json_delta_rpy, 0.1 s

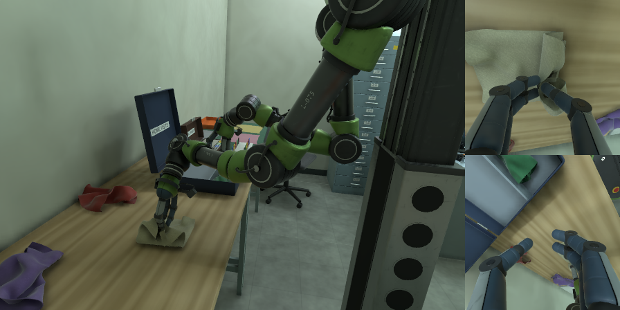R 458 -256 1006, 33 9 -94, -76 62 -20, 30, tips 0 -24 146, 12 23 146, -12 23 147. L 539 39 876, 13 15 -98, 4 99 16, 0, tips 0 6 145, 12 -12 146, -12 -11 146. Base. Camera 209 767 1356, 16 -94 -31, -98 -18 5

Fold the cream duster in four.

{"right": {"position": {"x": 0.0, "y": -1.1, "z": 0.2}}, "left": {"position": {"x": 0.0, "y": -6.2, "z": -1.8}, "rotation": {"roll": 1.0, "pitch": -0.4, "yaw": -0.2}}}
